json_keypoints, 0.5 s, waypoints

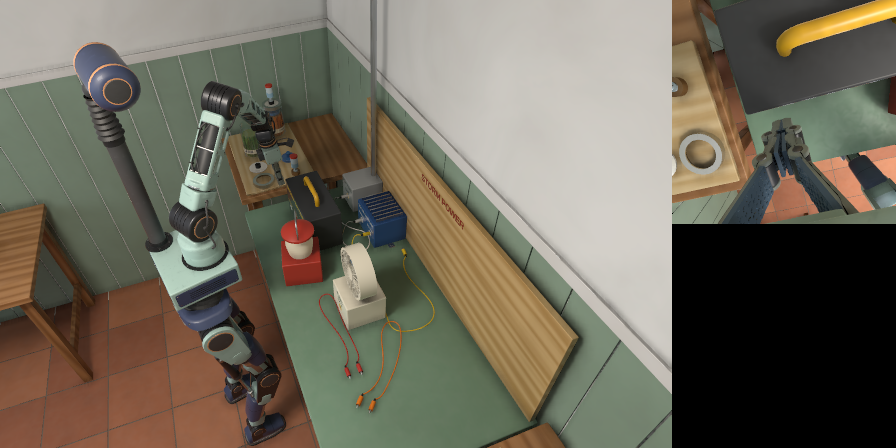R 432 273 1004, 12 -2 -99, -20 -98 0, 0. Base. Camera -112 -1129 2149, 35 64 -69, 85 -53 -5
{"arm": {"points": [416.8, 276.0, 1123.3, 433.5, 283.0, 1004.3, 429.5, 263.5, 1004.2]}, "base": [0.0, 0.0, 0.000]}

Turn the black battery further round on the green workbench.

{"arm": {"points": [418.0, 301.5, 1062.2, 439.6, 308.0, 943.9, 435.6, 288.0, 943.8]}, "base": [0.2, 0.0, 0.000]}
